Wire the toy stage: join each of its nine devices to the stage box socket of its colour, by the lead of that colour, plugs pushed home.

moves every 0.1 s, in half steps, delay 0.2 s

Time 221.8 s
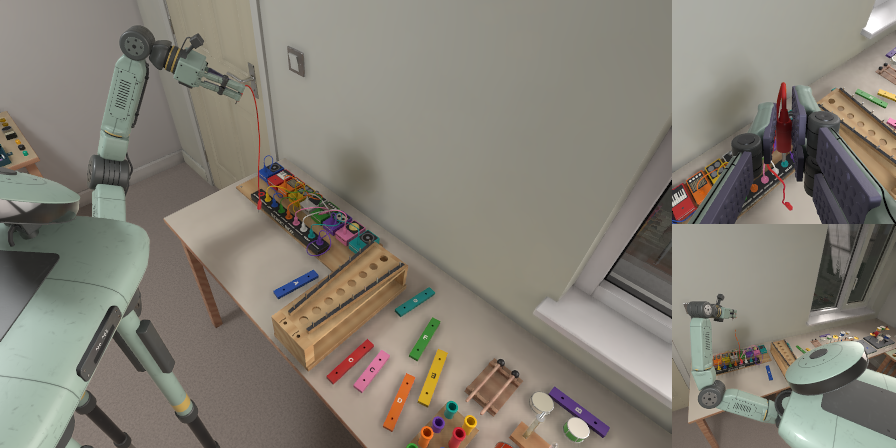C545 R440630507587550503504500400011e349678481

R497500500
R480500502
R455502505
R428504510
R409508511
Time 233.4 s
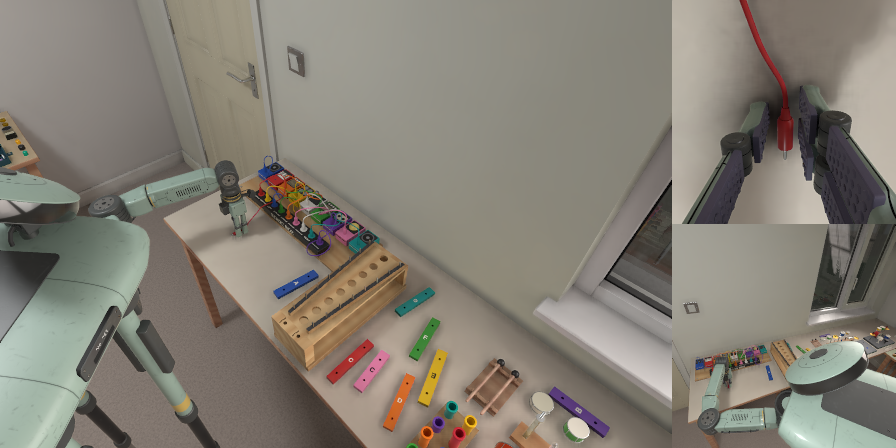C545 R416773523500600500562500422022e335717482

hold
hold
hold
hold
hold
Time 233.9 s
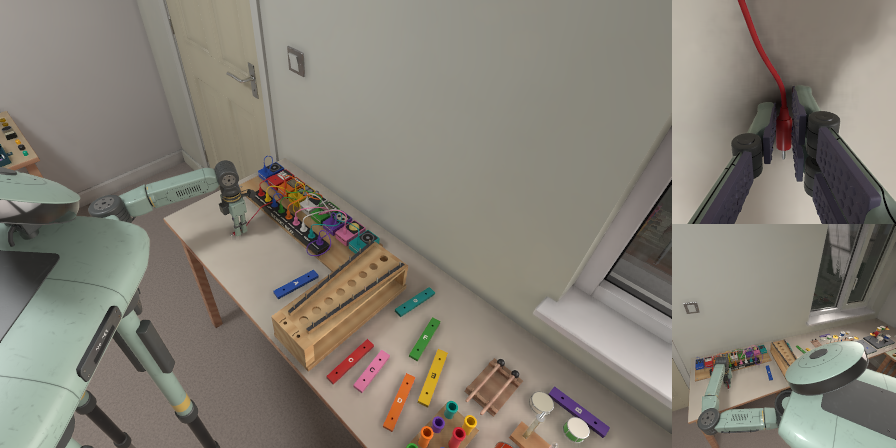C545 R416773523500600500562500422011e335717482

hold
R501480502502500499500
R502456503503502498500
R507430513507502490500
R512414523511504485500
R522400541515506480500
R533396560517508476500
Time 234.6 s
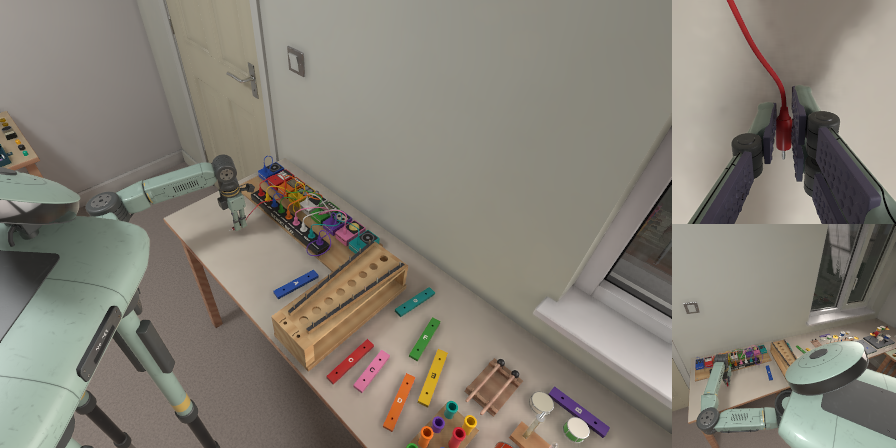C545 R416764524503600503562500421011e334713482

R544412579519508474500e520486508
R554430592520508473500
R559452600520506473500
R560464605521506470500
R561476606521506470500
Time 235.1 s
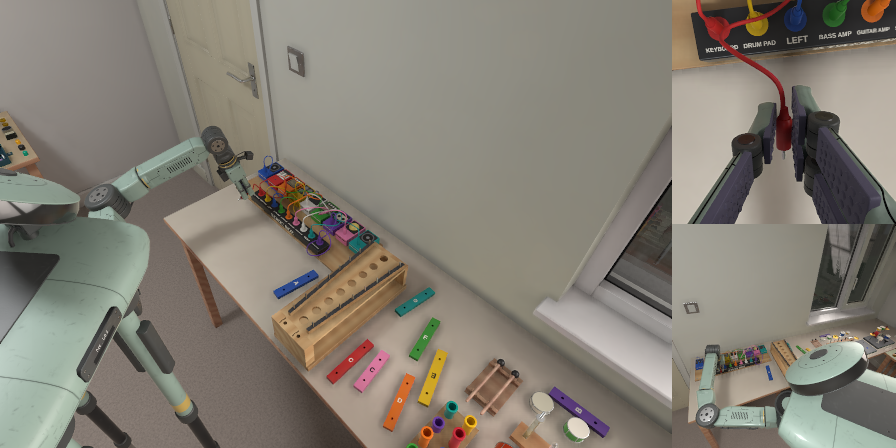C545 R426741540524596516556499417011e338707483

R561484606519506472500
R559494610519508472500
R552506608519506472500
R539530602519506472500
R526554587517504473500
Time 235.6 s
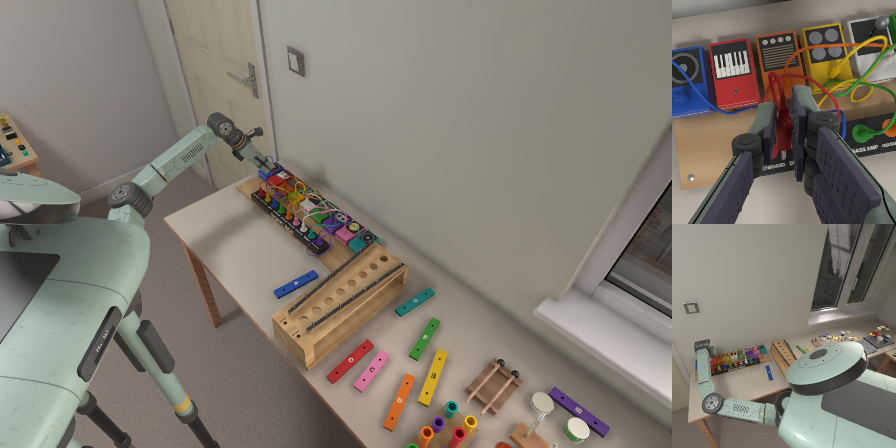C545 R442734568548583527550499414011e353709488

R511574563515504480500
R504580539510502486500
R501572519
R500552507
R500528500
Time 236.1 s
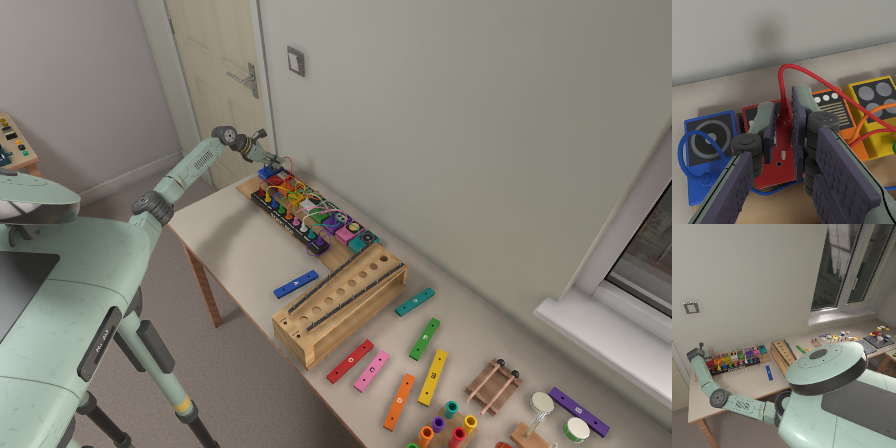C545 R448747587565568534546500411011e365720488

hold
hold
hold
R499510498
R498520497
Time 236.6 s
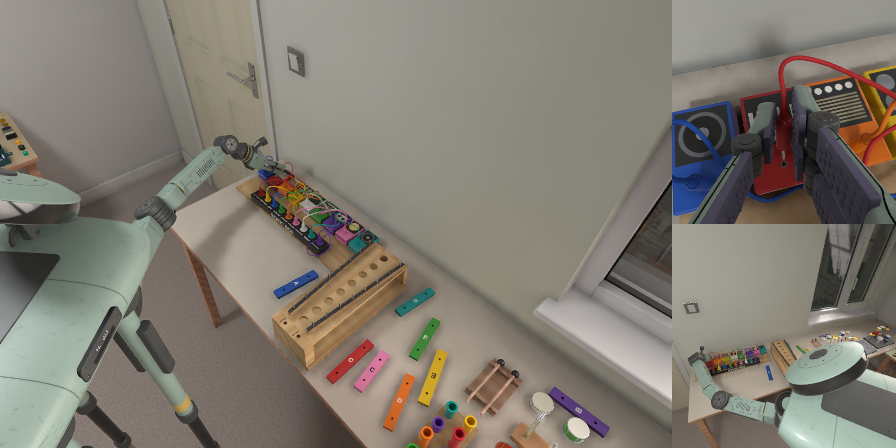C545 R448754588566567534546500411011e365723488

R496524498
R497518500
R496508498
R495504496
R488500494
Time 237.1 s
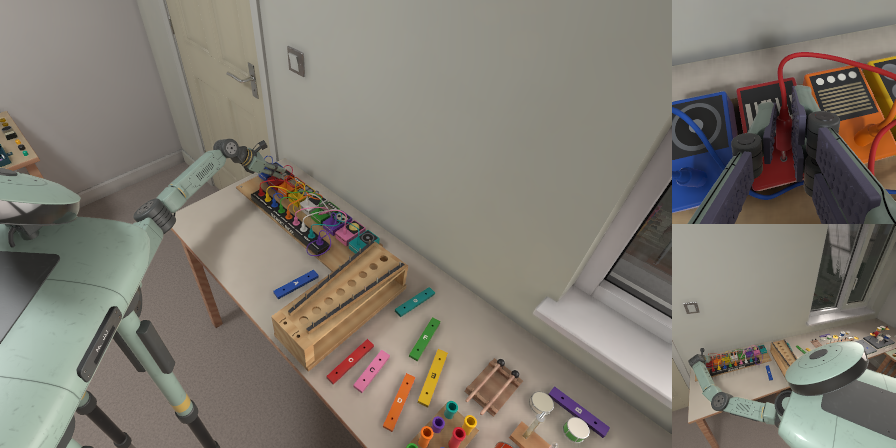C545 R447758588566567534546500411011e364726487

R481498491498500504500
R477498489495500506500
R476500490493500510500
R480506492494500512500
R487510495495500511500
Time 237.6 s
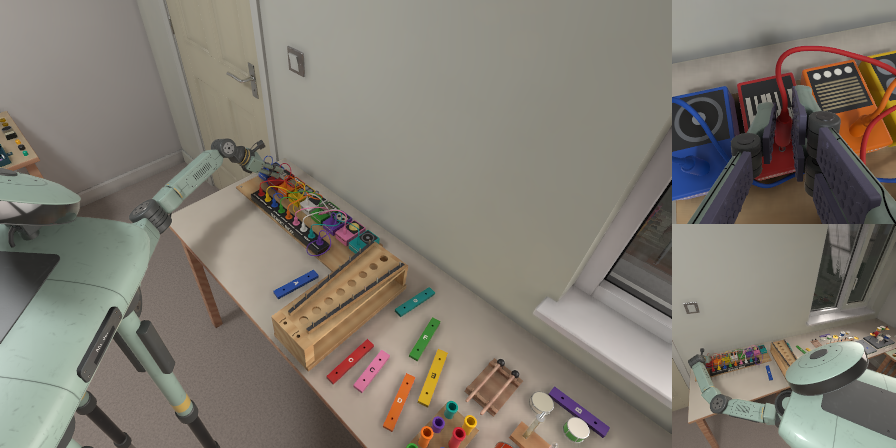C545 R445756586565568534546500411012e361726487

R490514497
R494518499497500502500
R496526501
R498534501
R498538501
